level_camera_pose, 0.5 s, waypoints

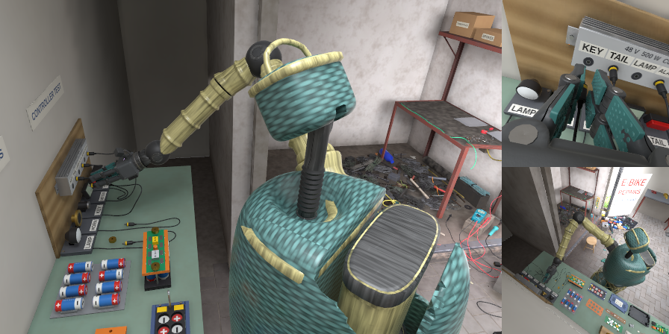R -509 692 1063, -90 40 -18, -19 1 98, 12. Base. Camera 896, 2 50 86, 100 -4 0
R373673516410540482481501598012 B500500500

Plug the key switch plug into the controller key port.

R368673515410540482481501598000
